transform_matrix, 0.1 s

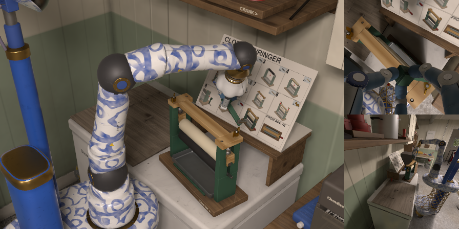R 458 -84 397, 31 43 -84, 9 -90 -43, 17, tips 0 -13 145, 17 10 145, -15 7 145. Base. Camera -436 -832 1121, 55 62 -56, 74 -67 -1
matrix: 0.946 0.088 0.311 0.458 -0.059 -0.898 0.435 -0.084 0.318 -0.430 -0.845 0.397; gripper: 0.017; thumb: 0.000 -0.013 0.145; index: 0.017 0.010 0.145; middle: -0.015 0.007 0.145
base: 0.000 0.000 0.000

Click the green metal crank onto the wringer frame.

matrix: 0.940 0.081 0.332 0.432 -0.139 -0.798 0.587 -0.141 0.313 -0.598 -0.738 0.368; gripper: 0.002; thumb: -0.001 -0.013 0.144; index: -0.003 0.006 0.135; middle: 0.006 0.005 0.135
